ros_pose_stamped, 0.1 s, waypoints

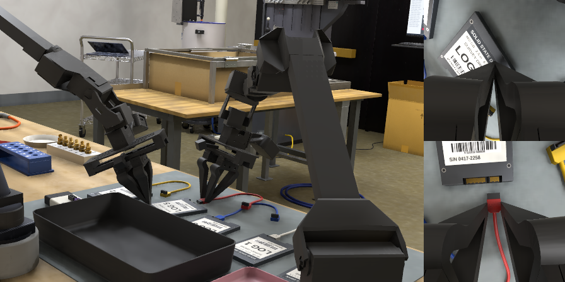R 407 -51 865, -29 14 -95, 38 92 2, 13. L 298 2 873, 25 -37 -89, -40 80 -44, 0. Camera -444 -658 1206, 80 57 -22, 59 -81 5
right_pose: {position: {x: 0.4068, y: -0.0514, z: 0.8649}, orientation: {x: -0.191, y: -0.968, z: -0.039, w: 0.159}}
right_gripper: {position: 0.0128}
left_pose: {position: {x: 0.2983, y: 0.0017, z: 0.8728}, orientation: {x: -0.230, y: 0.946, z: -0.215, w: 0.080}}
left_gripper: {position: 0.0000}

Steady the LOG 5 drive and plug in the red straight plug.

right_pose: {position: {x: 0.4057, y: -0.0509, z: 0.8650}, orientation: {x: -0.191, y: -0.968, z: -0.039, w: 0.159}}
right_gripper: {position: 0.0082}
left_pose: {position: {x: 0.2984, y: 0.0019, z: 0.8707}, orientation: {x: -0.230, y: 0.946, z: -0.215, w: 0.080}}
